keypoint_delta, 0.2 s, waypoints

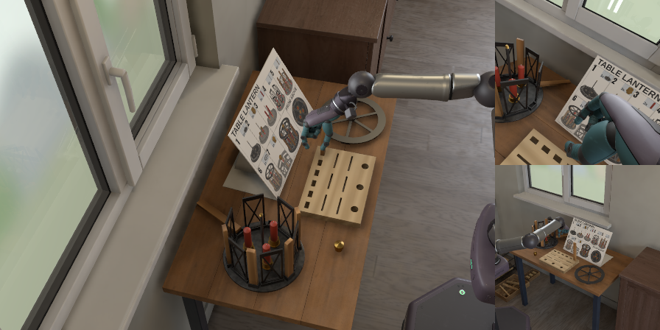R 127 1407 1244, -7 96 -26, -99 -4 12, 18, tips 15 24 125, 15 70 125, 7 43 74, -10 40 66, -22 39 60. Base. Camera 1631, -4 77 64, 100 5 0

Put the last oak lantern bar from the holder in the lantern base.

R526500576496500498489500509t499500500i500500500m500500500r500500500l500500500 B500500500
